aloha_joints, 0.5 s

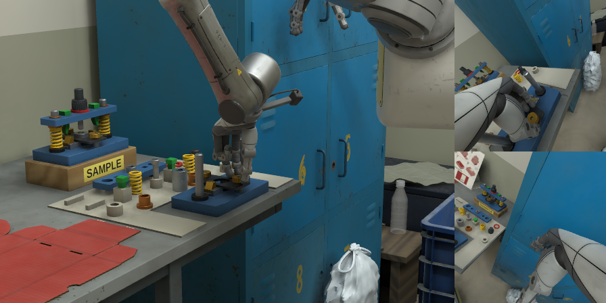R joints -30 74 69 131 -89 103 -141, 287 -456 312, -11 12 -99, 94 -31 -14, 104, tips 9 -10 133, 25 112 135, 7 113 135, -11 113 131. L joints 111 19 -135 129 0 -45 137, 397 -90 55, -2 -1 -100, -63 78 0, 34, tips 14 -25 134, 26 -76 136, 7 -75 135, -11 -43 71. Torso joints 707. Camera 89 1317 466, 22 -94 -25, -97 -23 -1
[1.932, 0.327, -2.358, 2.256, 0.006, -0.787, 2.398, 0.33, 0.014, -0.025, 0.134, 0.026, -0.076, 0.136, 0.007, -0.075, 0.135, -0.011, -0.043, 0.071, -0.521, 1.290, 1.211, 2.289, -1.553, 1.802, -2.453, 1.00, 0.009, -0.010, 0.133, 0.025, 0.112, 0.135, 0.007, 0.113, 0.135, -0.011, 0.113, 0.131, 0.707]

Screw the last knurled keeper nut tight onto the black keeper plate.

[1.766, 0.244, -2.081, 2.353, 0.607, -1.406, 2.566, 0.31, 0.014, -0.027, 0.135, 0.026, -0.075, 0.136, 0.006, -0.075, 0.136, -0.011, -0.044, 0.072, -0.520, 1.291, 1.213, 2.289, -1.552, 1.802, -2.453, 1.00, 0.009, -0.010, 0.133, 0.025, 0.112, 0.135, 0.007, 0.113, 0.135, -0.011, 0.113, 0.131, 0.706]
